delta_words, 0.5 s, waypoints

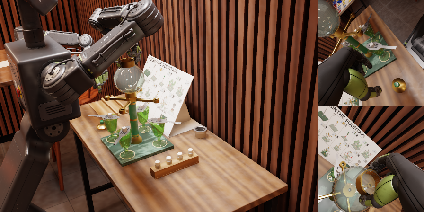R -158 470 1413, 1 100 1, 81 -1 59, 55, tips 15 9 125, 24 79 126, 6 79 126, -10 40 66, -21 39 60. L -335 644 1587, 0 100 0, -49 0 87, 30, tips 15 -16 125, 15 -78 126, 7 -44 74, -10 -40 66, -21 -39 60. Base. Camera 858, -3 43 90, 100 7 0

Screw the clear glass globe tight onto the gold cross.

R near 1 tipaway 1 cw 29 close 19t503534493i499484497m500484494r500500496l501502496 L right 0t500500500i500500500m500500500r500500500l501500499 B500500500
